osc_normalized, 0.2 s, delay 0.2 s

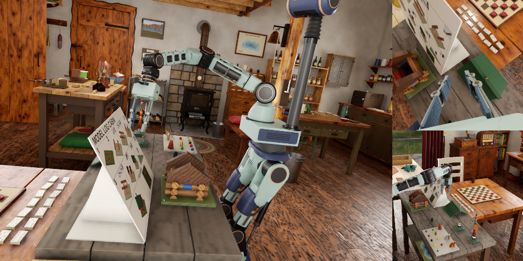R 635 254 183, 12 33 -94, 93 -37 -1, 42. Base. Camera 562 1354 457, -15 -96 -23, -98 12 14

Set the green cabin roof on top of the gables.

[0.178, -0.188, -0.084, 0.006, -0.002, 0.175, 0.39, 0.000, 0.000, 0.000]
